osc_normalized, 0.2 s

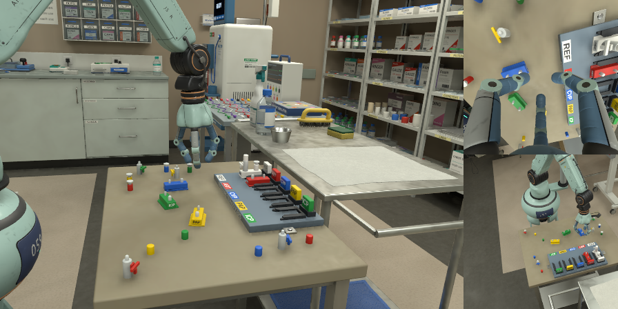R 436 178 81, 8 0 -100, 73 -68 6, 42, tips 0 -29 146, 25 14 147, -25 15 147. Base. Camera 262 -757 374, 26 92 -28, 96 -26 4

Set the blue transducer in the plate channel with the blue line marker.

[-0.186, 0.044, -0.069, 0.008, 0.073, -0.266, 0.40, 0.000, 0.000, 0.000, 0.000, 0.000, 0.000, 0.000, 0.000, 0.000, 0.000, 0.000, 0.000]
